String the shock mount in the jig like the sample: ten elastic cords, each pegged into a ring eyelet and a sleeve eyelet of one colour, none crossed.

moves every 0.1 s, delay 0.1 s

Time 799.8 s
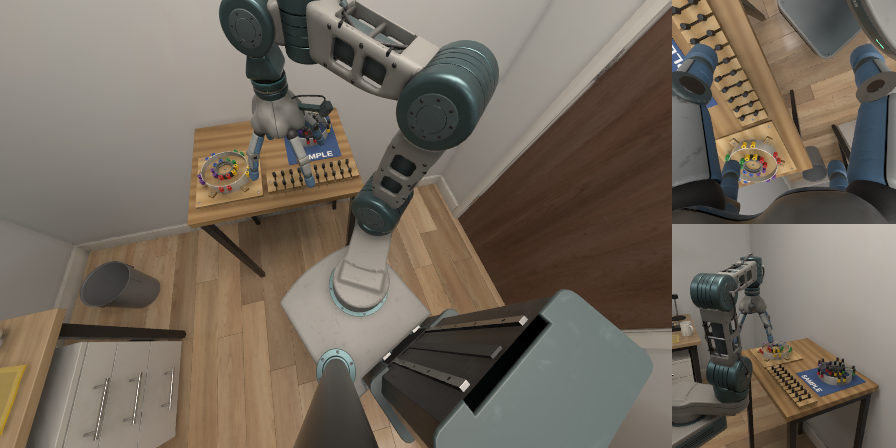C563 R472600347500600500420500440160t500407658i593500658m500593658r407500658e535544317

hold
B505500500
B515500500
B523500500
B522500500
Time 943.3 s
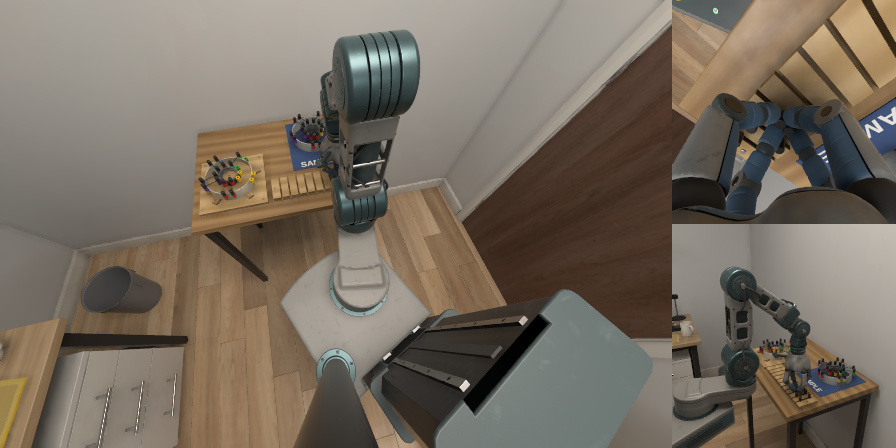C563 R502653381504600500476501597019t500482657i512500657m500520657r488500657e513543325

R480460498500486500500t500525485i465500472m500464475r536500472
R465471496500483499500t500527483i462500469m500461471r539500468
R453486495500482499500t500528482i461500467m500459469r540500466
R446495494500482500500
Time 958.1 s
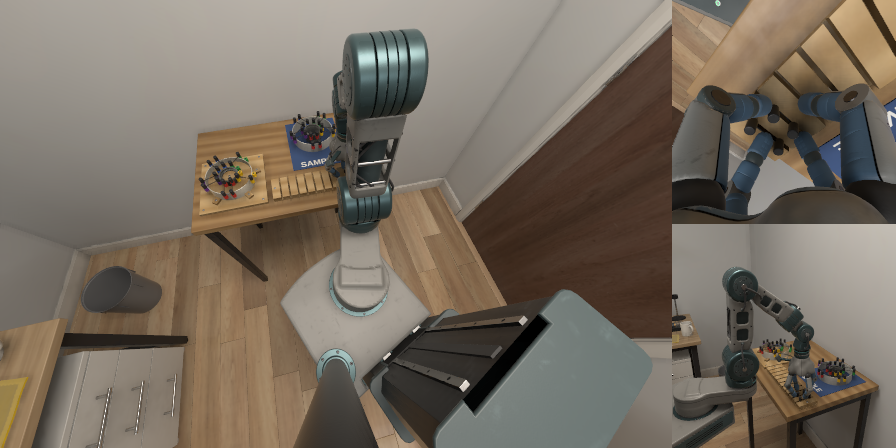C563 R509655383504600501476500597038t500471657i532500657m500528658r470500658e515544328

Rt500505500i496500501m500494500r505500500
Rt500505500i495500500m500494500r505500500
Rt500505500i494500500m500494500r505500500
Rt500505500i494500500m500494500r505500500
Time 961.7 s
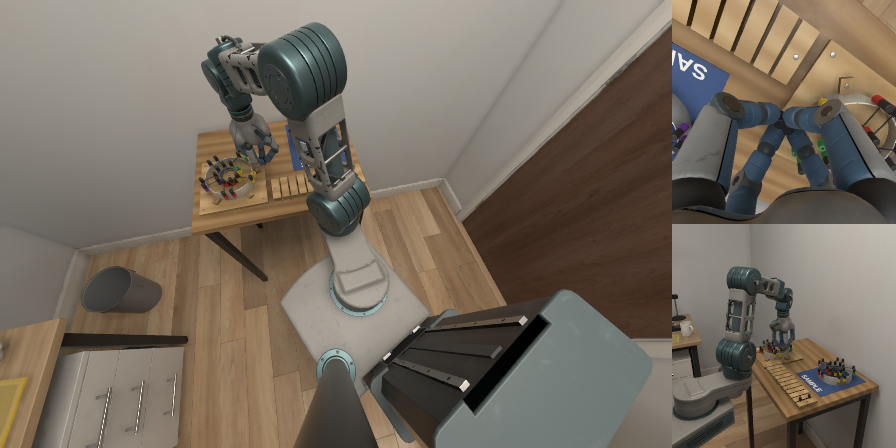C563 R437636380500600501400500496017t500481656i511500657m500518657r489500656e489546333

R455504498499477500500
R463507499500481500500
R478513500500487501500
R490518500500492501500
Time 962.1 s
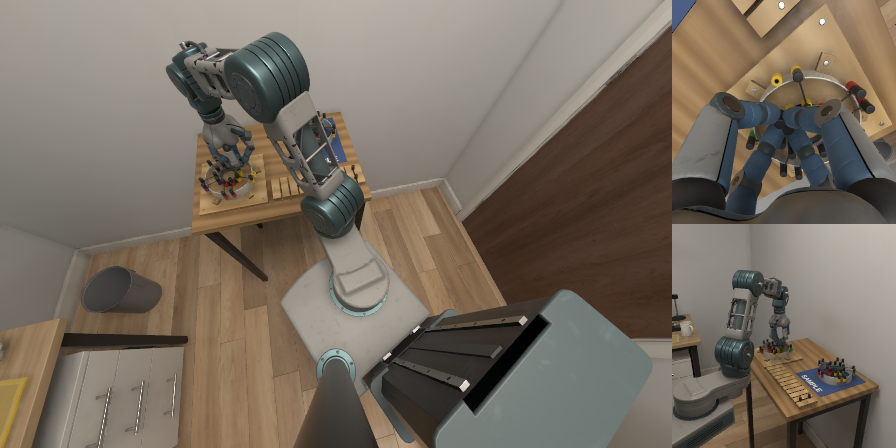C563 R418640379500600500407500463017t500481656i511500657m500518657r489500656e473551338

R498513500
hold
Rt500526484i460501465m500457465r539501466
hold
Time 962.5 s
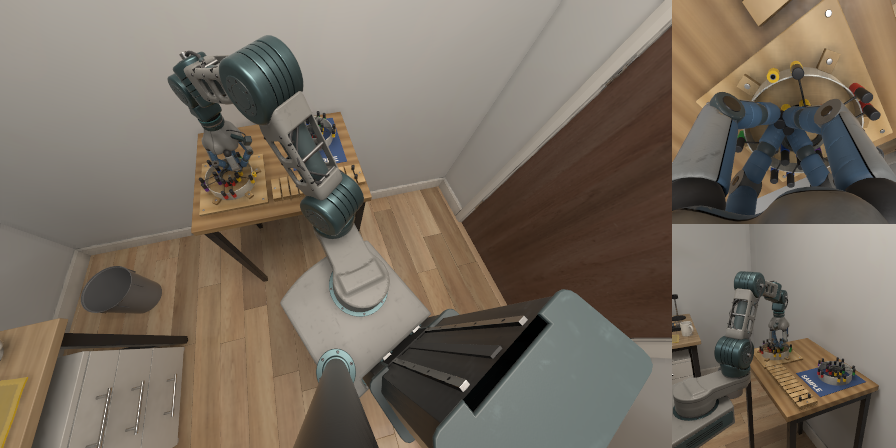C563 R417643379500600500408500460017t500481656i511500657m500518657r489500656e472552339

R500500501
R500501501
R501503501
R501505501
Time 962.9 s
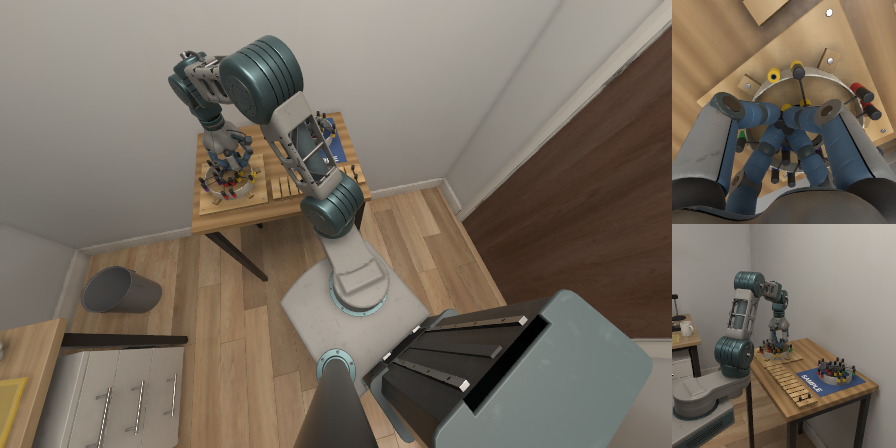C563 R418643379500600500408500460017t500481656i511500657m500518657r489500656e472552339

R500505500
R500505500
R500506500
R501506500
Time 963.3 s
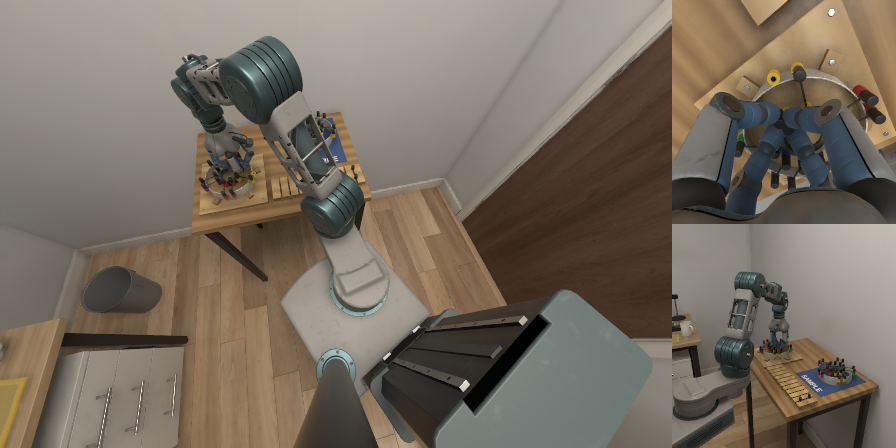C563 R418645379500600500408500460017t500481656i511500657m500518657r490500656e471552340

hold
Ri460501465r539501466
Ri460501465r539501466
R500502501i460501465r539501466
Ri460501465r539501466
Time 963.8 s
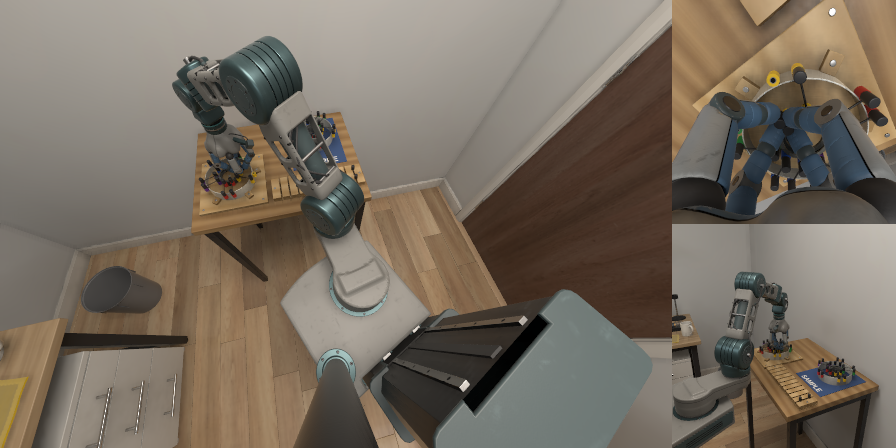C563 R418646379500600500408500460017t500481656i511500657m500518657r490500656e471553340

Ri460501465r539501466
Ri460501465r539501466
R500504500i460501465r539501466
R500507500i460502466r539502467
R500509500i460502466r539502467
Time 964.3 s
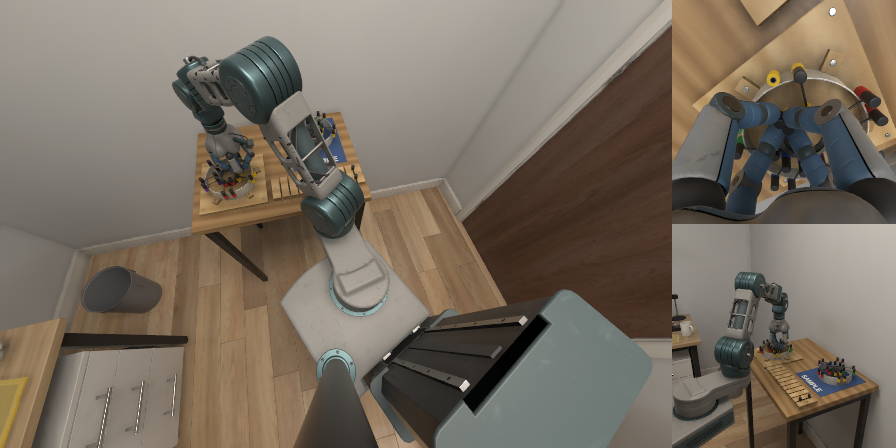C563 R417646379500600500408500460017t500481656i511500657m500517657r490500656e471553340

R500510501i460502466r539502467
R500510501t500527483m500458467r539500466
R501510501
hold
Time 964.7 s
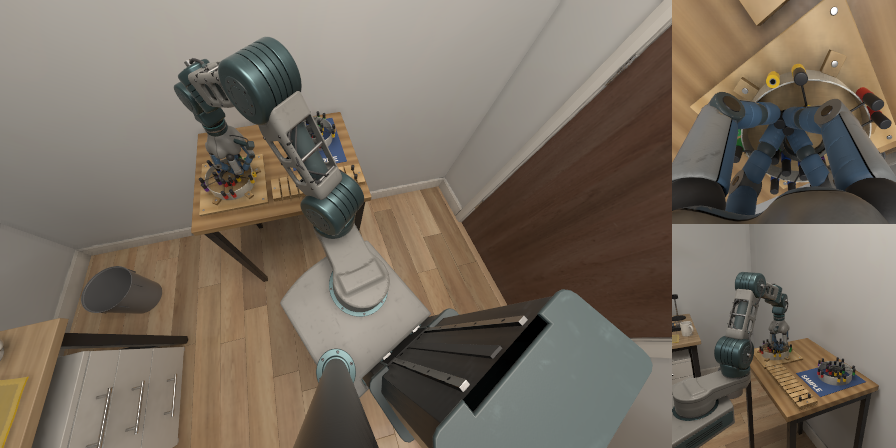C563 R417647380499600500408499460017t500481656i511500657m500517657r490500656e470553341

hold
hold
R500505500t500523486i465500473m500464474r534500473
R500501500t500518491i472500481m500471482r527500481
R500500500t500512494i480500488m500479488r520500488
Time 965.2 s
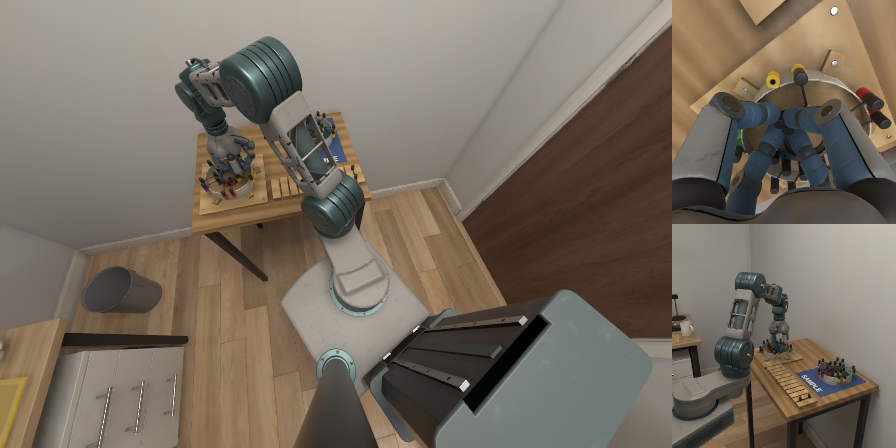C563 R418647379499600500408499461017t500481656i511500657m500518657r489500656e471553340

Rt500509496i485500491m500484491r515500491
Rt500507497i488500493m500487493r512500493
Rt500505498i490500495m500489495r509500495
Ri491500496m500490496r508500496
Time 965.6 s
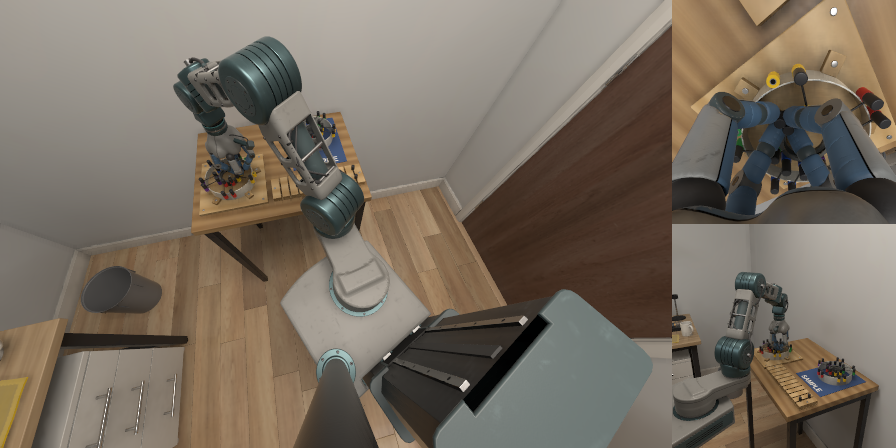C563 R418647379500600500408500460019t500480656i512500657m500519657r489500657e471553340

R500499500t500504499i493500497m500492497r506500497
R501497500t500503499i494500497m500493497
R501494501r505500497
R501491501t500503499i494500497m500493497
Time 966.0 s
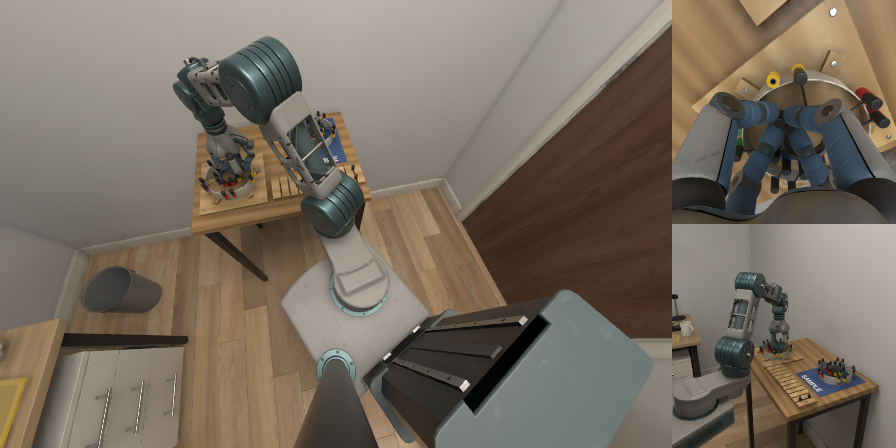C563 R418646379500600500408500460020t500480657i513500657m500519658r488500657e471553340

R501489501
R500490500i495500497m500493497r505500498
R500494500m500495498
hold
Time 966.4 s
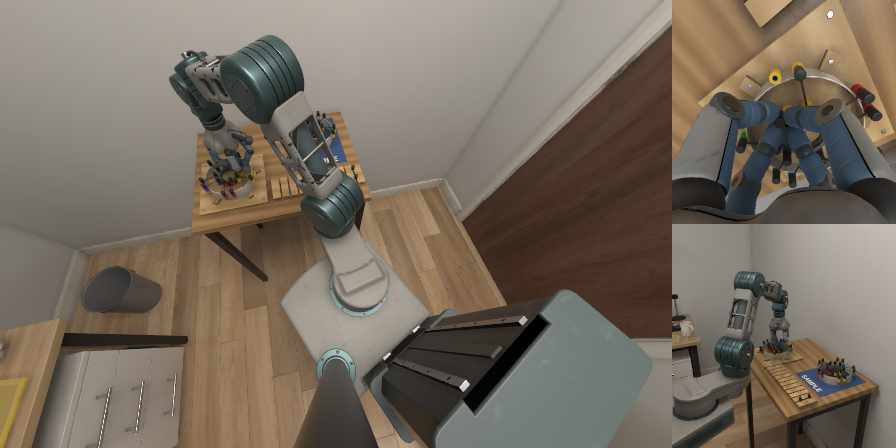C563 R418643379500600500408500461015t500480657i513500657m500514656r488500657e472552339

R500499500
Rt500502499
hold
R502500500500502500500t500506497i490500495m500494497r510500495
R507499500500508500500t500513494i480500489m500484491r519500488
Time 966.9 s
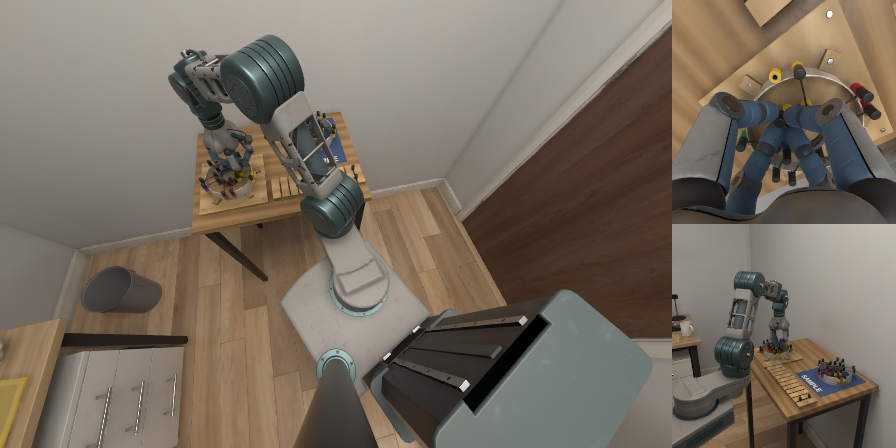C563 R418642379500600500408500460015t500480657i513500657m500514656r488500657e472552339

R510499500500517500500t500519490i472500481m500477484r527500481
R510499500500528500500m500479486r527500481
R508500500500535500500
R508500499499538500500t500517491i473500482m500482488
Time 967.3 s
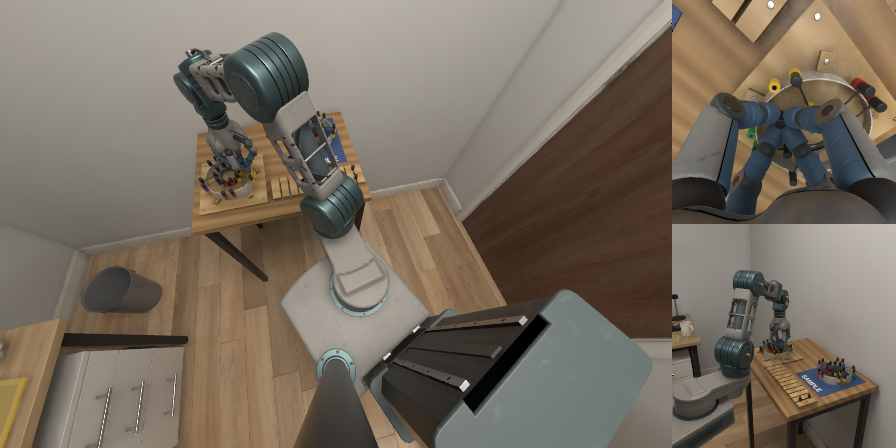C563 R422642380500600500400500491008t500482656i512500657m500508653r490500656e475550337

R508501499499538500500
R508501500500538500500
R508502500500536500500
R508504500499533500500e505499500
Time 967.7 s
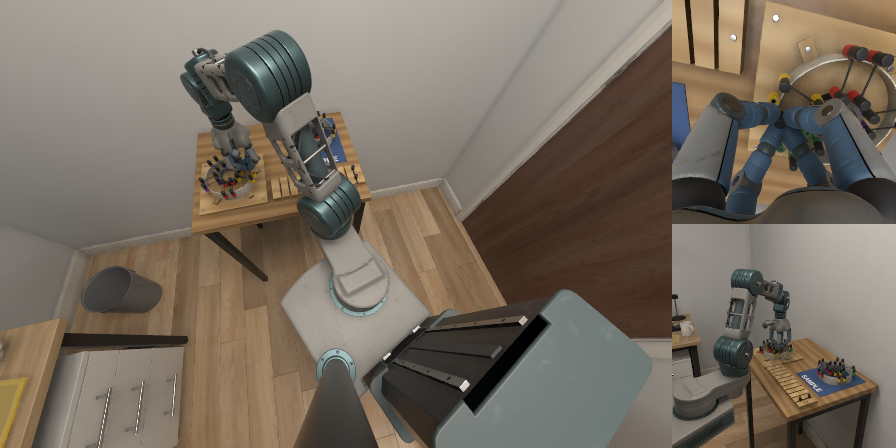C563 R425642379500600500408500540008t500482656i512500657m500508653r490500656e476549336

R507504500499525500500
R504502500500512500500
R501500499500503500500
hold
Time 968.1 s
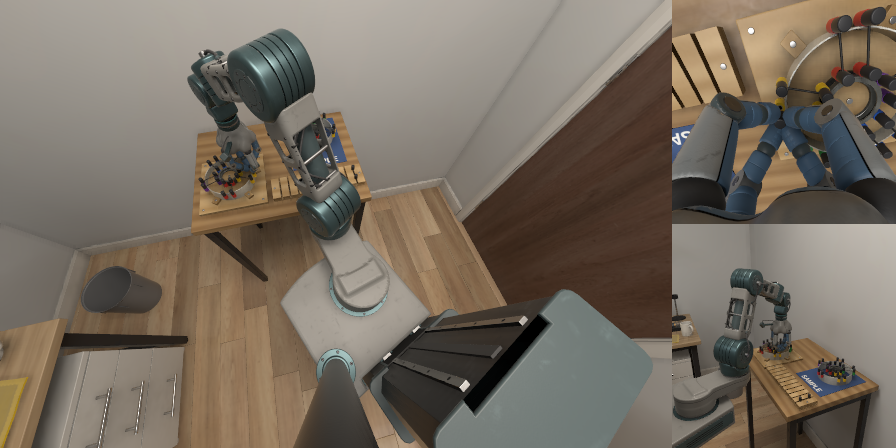C563 R427644379499600500429500570008t500482656i512500657m500508653r490500656e477549336

hold
R501502501
R502504501
R502505500
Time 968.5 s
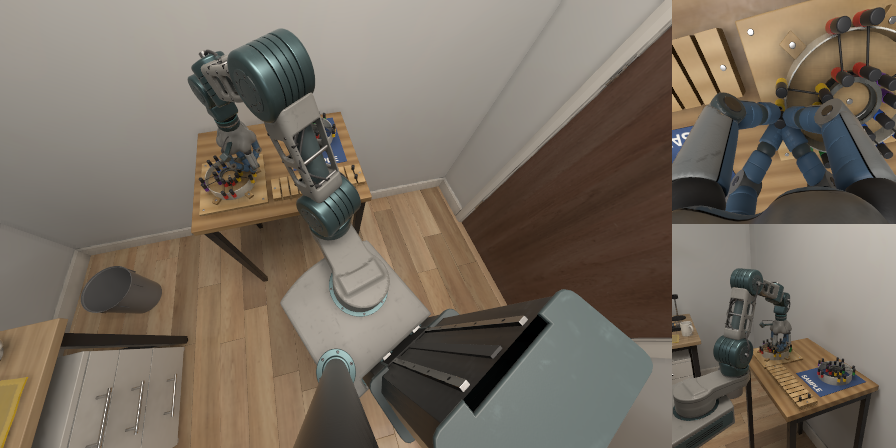C563 R427644379499600499429500570008t500482656i512500657m500508653r490500656e477549336

R501505500
R500505500
R500506500
hold
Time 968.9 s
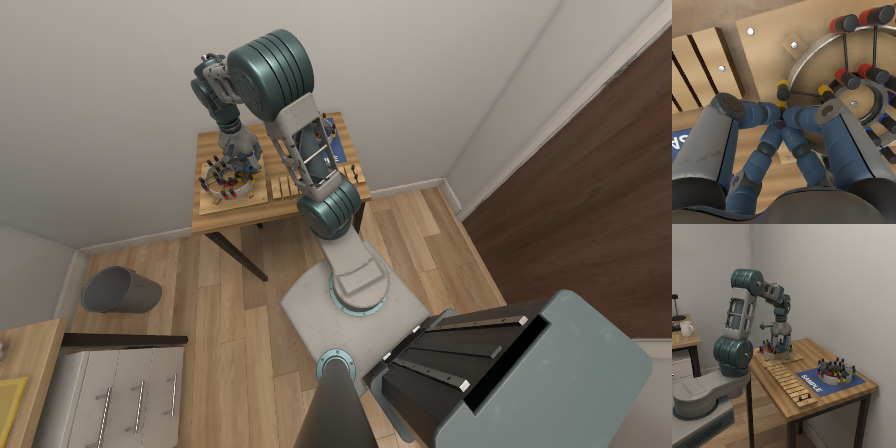C563 R428646379499600499429500570008t500482656i512500657m500508653r490500656e476549337

hold
hold
R500505500t500525484i463500470m500472478r536500470
R500508500t500527483i460500467m500470475r539500467
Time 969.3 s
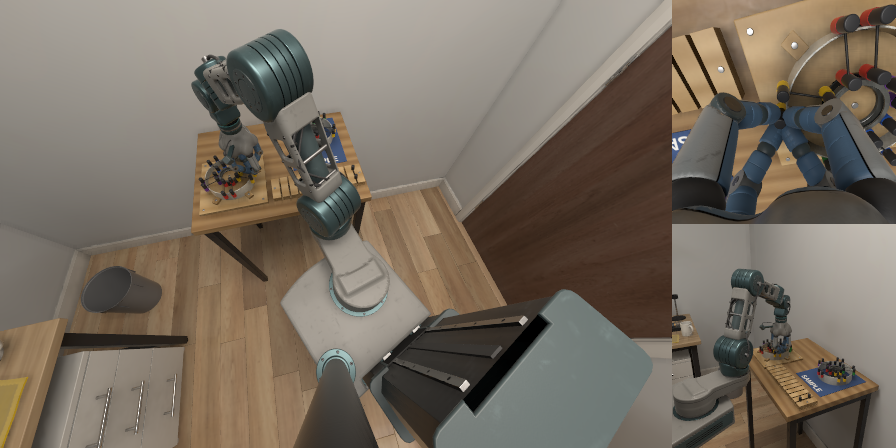C563 R428647379499600499429500570007t500482656i512500657m500508653r490500656e476549337

R501509500i460500466m500470474r539500466
R501510501t500526483
R501510501
R501512501m500470475
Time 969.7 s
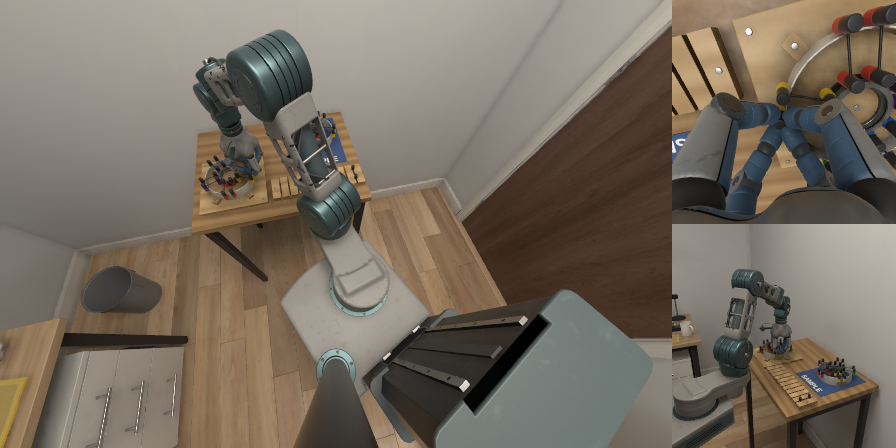C563 R427648380499600500428500570006t500482656i511500656m500507652r490500656e475550338

hold
hold
R501506501i461500467m500471476r539500467
R501501500t500520489i470500478m500479485r529500478
R502500499t500508497i491500493m500497498r508500493
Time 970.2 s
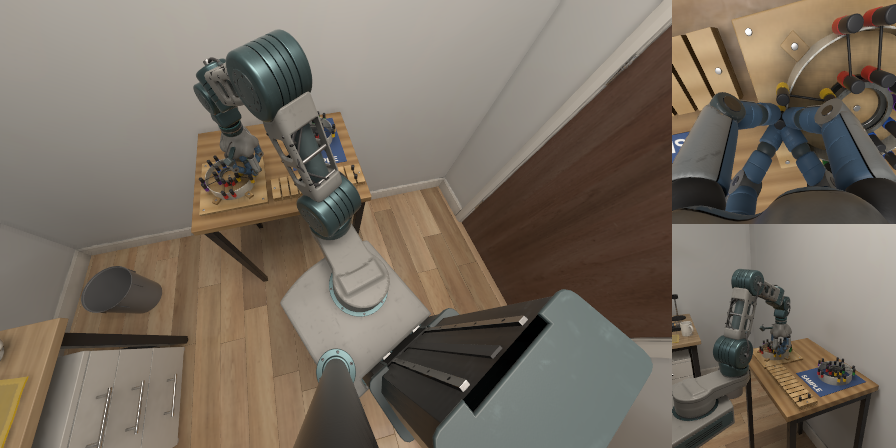C563 R427648379499600499428500570006t500482656i511500656m500507652r490500656e476549337

R503500498t500498502i507500501m500511505r492500501
R503500497t500497501i509500501m500513505r489500501
R503500497t500497502i509500502m500513505r488500503
Rt500498501i507500501m500507502r494500501
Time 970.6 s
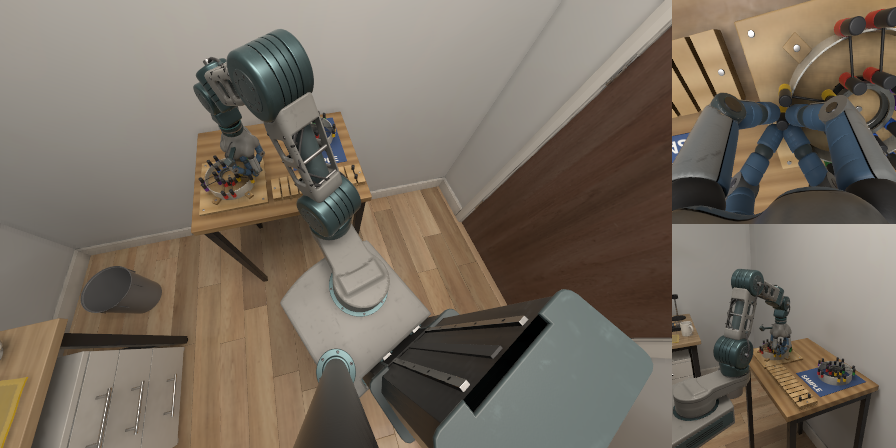C563 R428648378499600499429500570018t500480657i518500657m500517656r482500657e477549336

Ri503500500r499500500
R500500500t500501500i499500500r501500500
Rm500502501
R501498500t500494500i505500500m500509501r494500500
R506485500500502500500t500482500i517500500m500522501r483500500
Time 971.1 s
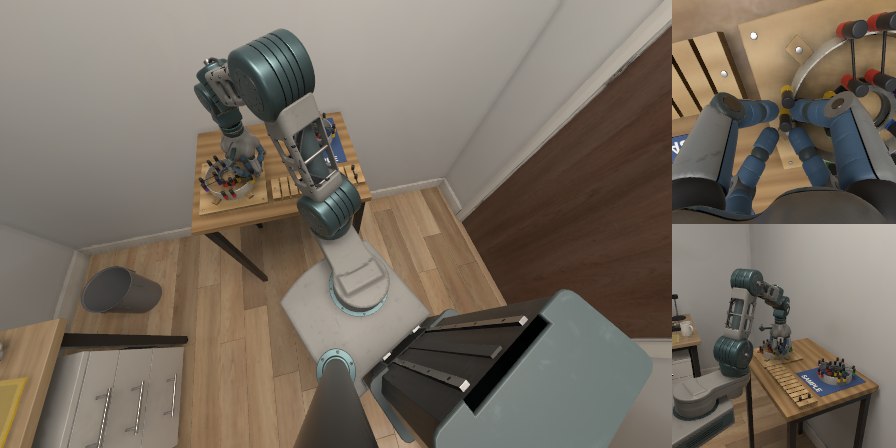C563 R429648378499600499429500570022t500479658i522500658m500521657r479500657e477549336

R515473501500503500500m500518500
R532479502500506500500m500510500
R547494503500509499500r495500500
R554501504500510499500m500499500
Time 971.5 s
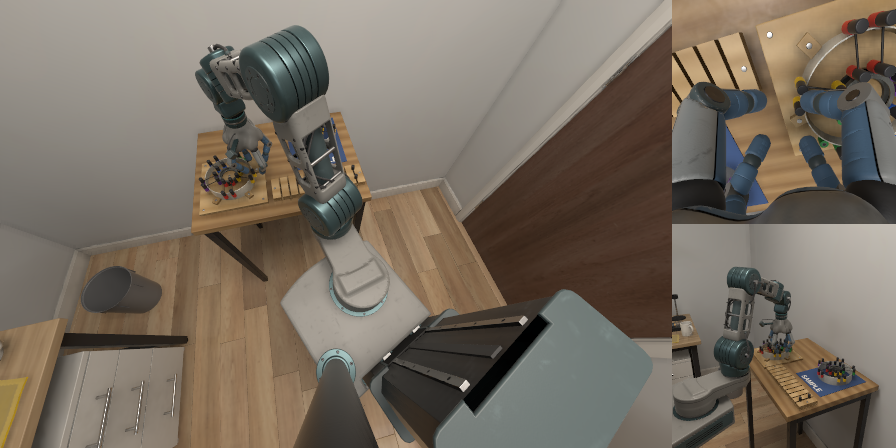C563 R436640379499600500432500573058t500462658i537500658m500539658r464500658e484546333

R555502504501510499500
R556502504501510499500
R556502504500510499500
R555502504500510499500
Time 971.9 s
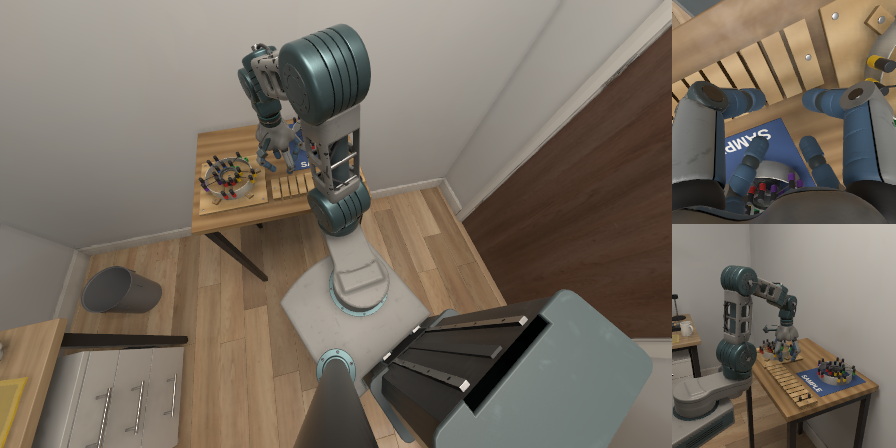C563 R460641380500600501444499583058t500461658i538500658m500538658r462500658e498544327

R555502503500510498500
R555502503500510498500
R555502504500510499500
R555502504500510499500
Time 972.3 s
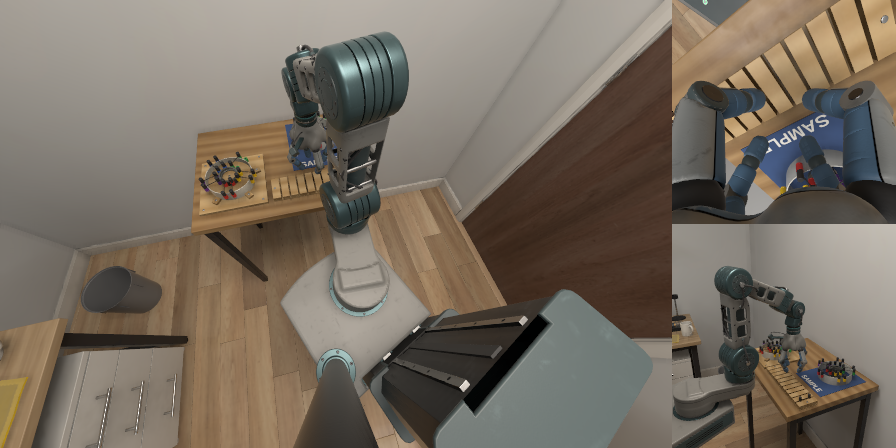C563 R487642382501600501459499591058t500461658i538500658m500538658r462500658e511543322

R554502503500510499500
R551506503500509499500
R545511503500508499500
R532517503500506499500
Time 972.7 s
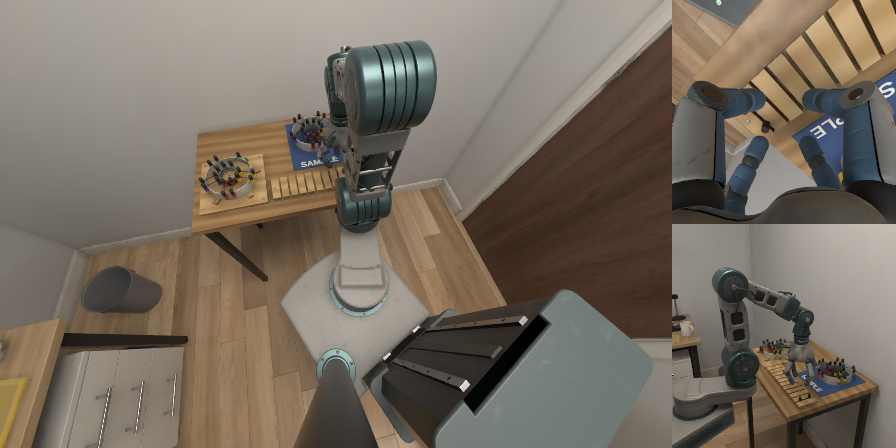C563 R507643384502600501470500596058t500461658i538500658m500538658r462500658e517544320

R518521502500504499500
R507514500
R502504500
R500500500
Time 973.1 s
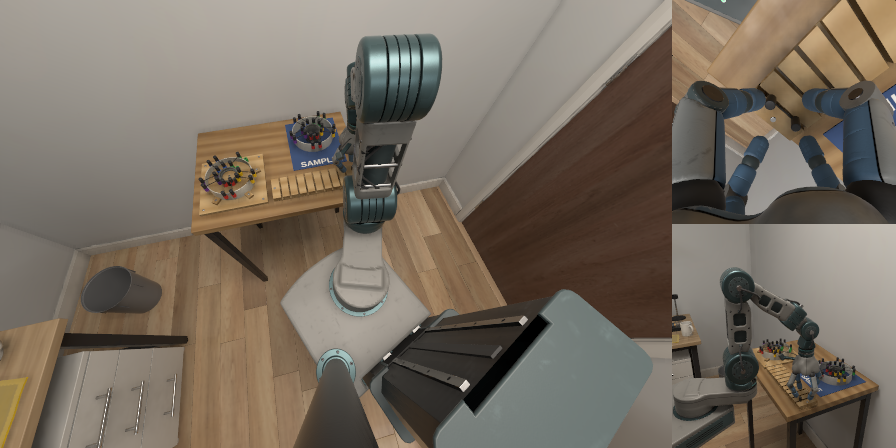C563 R516650384503600500477500597058t500461658i538500658m500538658r462500658e519543325

hold
hold
hold
R500504500
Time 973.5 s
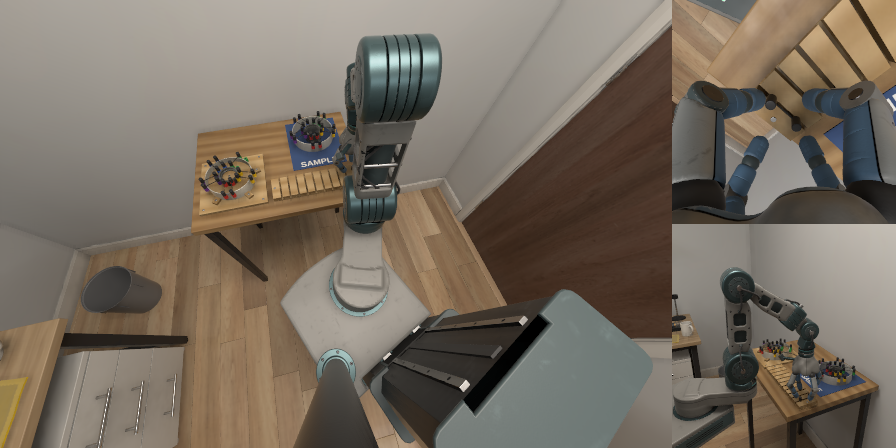C563 R517650384503600501477500597058t500461658i538500658m500538658r462500658e519543325

R500509500
R501511500
R500510500
R500507500
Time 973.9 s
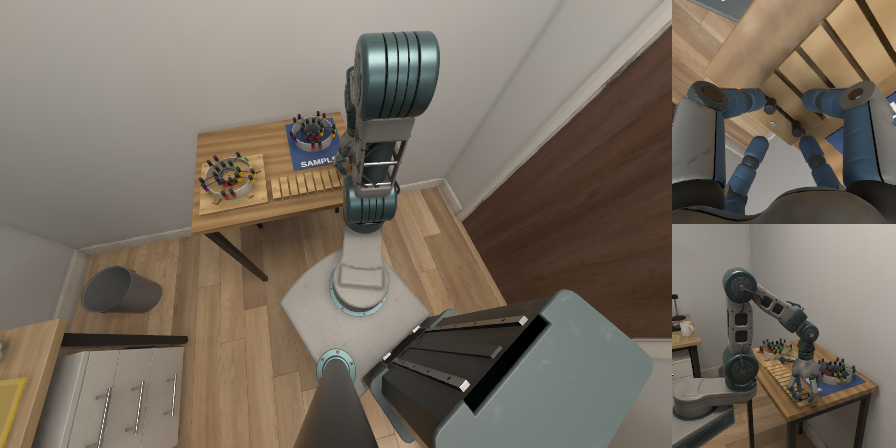C563 R517654384503600501477500597058t500461658i538500658m500538658r462500658e519544328

hold
hold
Rt500506500i494500500m500494500r505500500
hold
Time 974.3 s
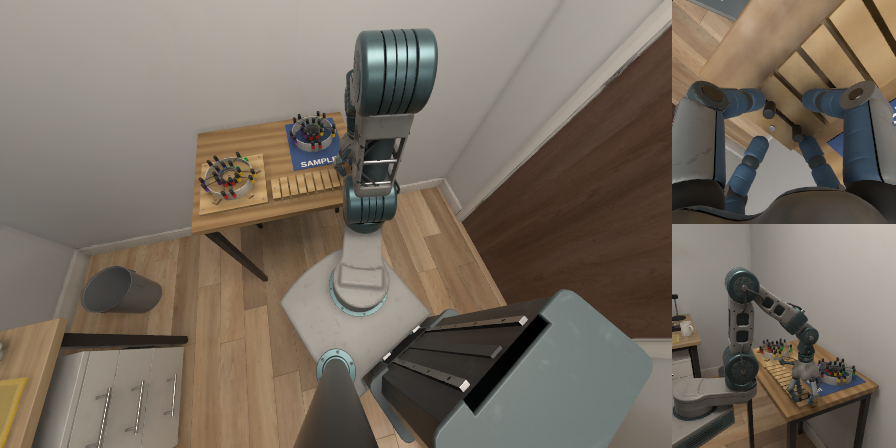C563 R517655384503600501477500597055t500463658i537500658m500537658r462500658e518544329

Rt500506500i494500500m500494500r505500500
Rt500506500i494500500m500494500r505500500
Rt500506500i494500500m500494500r505500500
Rt500506500i494500500m500494500r505500500
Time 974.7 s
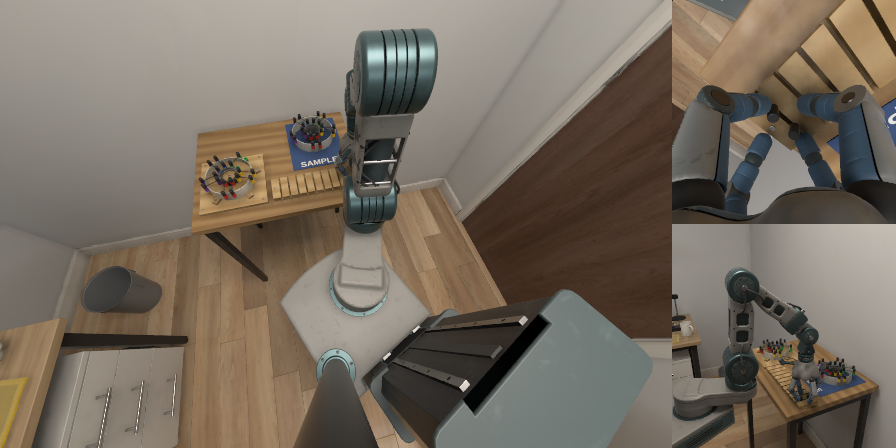C563 R517655384503600501477500597042t500470658i531500658m500530658r468500658e519544329

Rt500506500i494500500m500494500r505500500
Rt500506500i494500500m500494500r505500500
Rt500507500i494500500m500494500r505500500
Rt500507500i494500500m500494500r505500500
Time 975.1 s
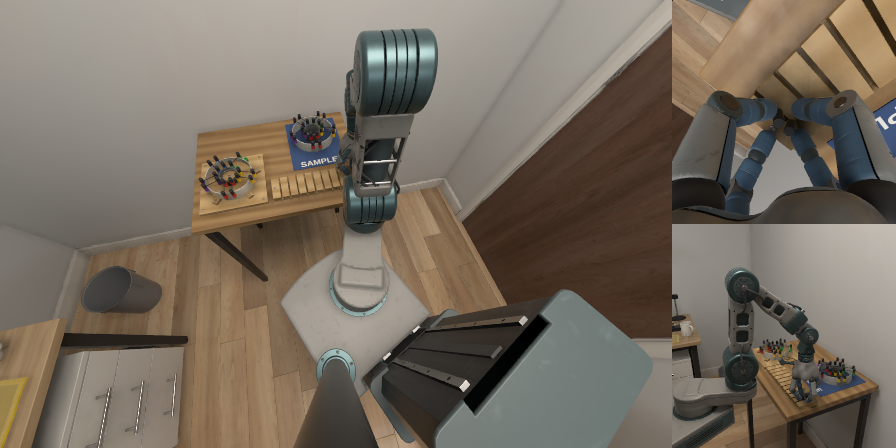C563 R517655384503600501477500597025t500478658i523500658m500523658r475500658e519544329

Rt500507500i494500500m500494500r505500500
Rt500502499i494500500m500498499r505500500
Ri494500500r505500500
Ri494500500r505500500
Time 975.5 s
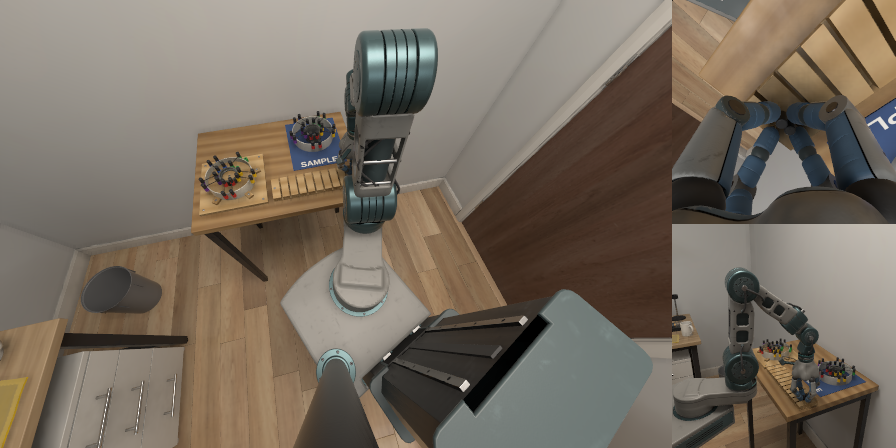C563 R517655384503600501477500597022t500481659i516500658m500522659r480500658e518544329

Rt500501499i494500500m500498499r505500500
Ri499500499r506500500
Rr506500500
Rt500502499i496500498m500497498r502500499
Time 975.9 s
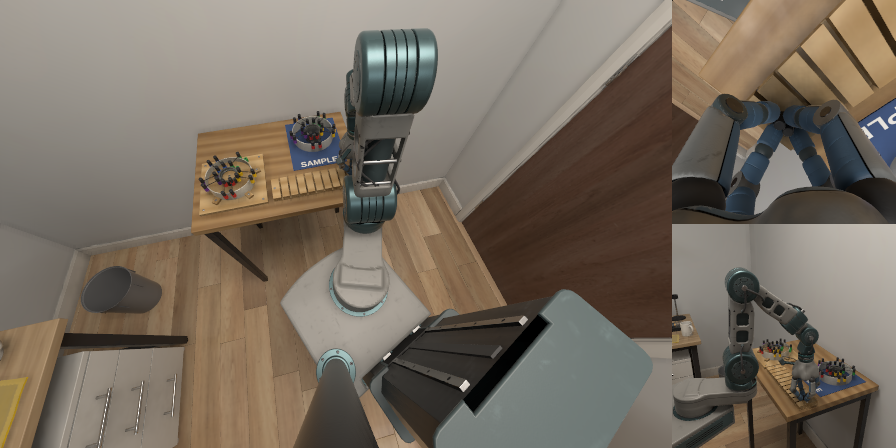C563 R517655384503600501477500597022t500481658i513500658m500522658r485500658e519544329

Rt500506497i489500495m500490496r506500496
Rt500509496i484500493m500486494r511500494
Ri487500494r511500494
Rr511500494
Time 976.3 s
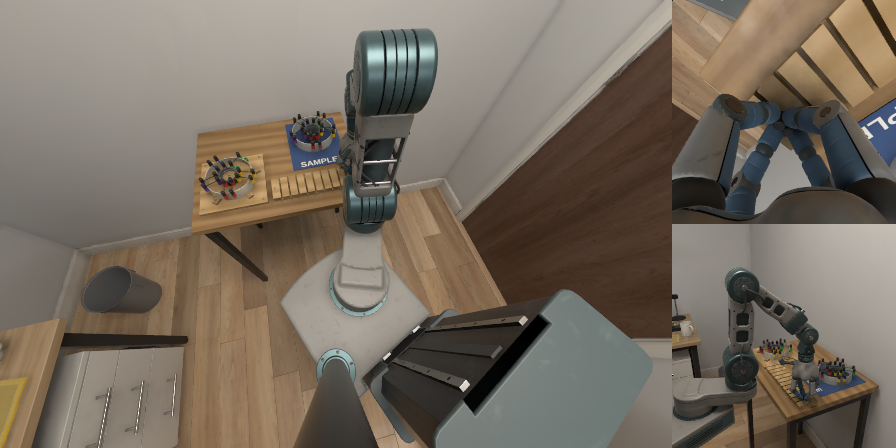C563 R517655384503600501477500597019t500482657i511500657m500520658r486500658e519544329

hold
hold
R500484500500498500500t500513493i481500489m500480490r518500489
R498467500500494499500t500520489i472500481m500471483r527500482
